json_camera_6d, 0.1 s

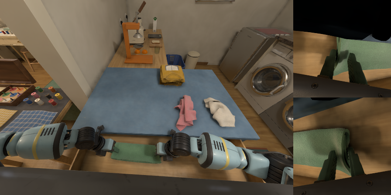R 66 317 559, -37 60 71, 93 29 24, 24. L -181 304 571, 38 63 68, 92 -22 -31, 24. Base. Head 3 48. Camera 1333, 0 -67 -74
{"right": {"position": [0.066, 0.317, 0.559], "rotation": [0.060, -0.743, 0.667, 0.926, 0.291, 0.240], "gripper": 0.024}, "left": {"position": [-0.181, 0.304, 0.571], "rotation": [0.047, -0.746, 0.665, 0.923, -0.221, -0.314], "gripper": 0.024}, "base": [0.000, 0.000, 0.000], "head": [0.052, 0.838]}

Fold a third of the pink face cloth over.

{"right": {"position": [0.072, 0.317, 0.559], "rotation": [0.060, -0.742, 0.667, 0.946, 0.255, 0.199], "gripper": 0.024}, "left": {"position": [-0.188, 0.303, 0.571], "rotation": [0.048, -0.744, 0.666, 0.944, -0.185, -0.274], "gripper": 0.024}, "base": [0.000, 0.000, 0.000], "head": [0.052, 0.838]}
